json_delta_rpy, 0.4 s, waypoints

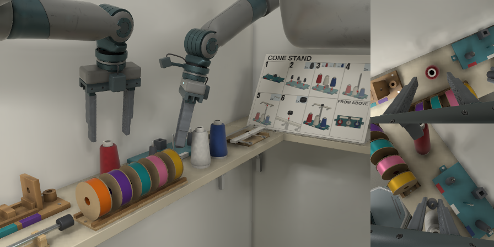R 548 -24 83, 13 22 -97, 85 -52 0, 26. L 577 165 137, 26 -2 -97, -6 -100 0, 76. Base. Camera -198 538 365, 76 -60 -25, -62 -78 -4

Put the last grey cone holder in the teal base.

{"right": {"position": {"x": 62.7, "y": -30.9, "z": 24.0}, "rotation": {"roll": -0.1, "pitch": -0.4, "yaw": -28.8}, "grip": 0.12}, "left": {"position": {"x": -0.2, "y": 0.0, "z": -0.1}}, "base": {"forward": 0.0, "left": -0.1, "turn_left": 0.0}}
